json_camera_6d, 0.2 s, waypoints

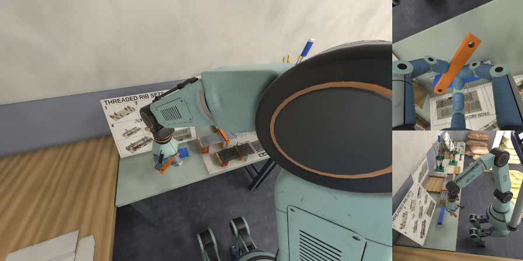R -116 131 552, -2 71 71, -85 -39 36, 9, tips 0 -22 133, 6 5 133, -5 5 132. Base. Head -18 45. Camera 586, 0 -71 -71
{"arm": {"position": [-0.116, 0.131, 0.552], "rotation": [-0.528, 0.591, -0.610, -0.849, -0.388, 0.359], "gripper": 0.009, "thumb": [0.000, -0.022, 0.133], "index": [0.006, 0.005, 0.133], "middle": [-0.005, 0.005, 0.132]}, "base": [0.000, 0.000, 0.000], "head": [-0.314, 0.785]}

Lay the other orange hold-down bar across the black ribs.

{"arm": {"position": [-0.024, 0.111, 0.572], "rotation": [-0.322, 0.664, -0.674, -0.946, -0.246, 0.210], "gripper": 0.000, "thumb": [0.000, -0.008, 0.126], "index": [-0.008, -0.004, 0.119], "middle": [0.007, -0.004, 0.120]}, "base": [0.000, -0.001, 0.001], "head": [-0.313, 0.785]}
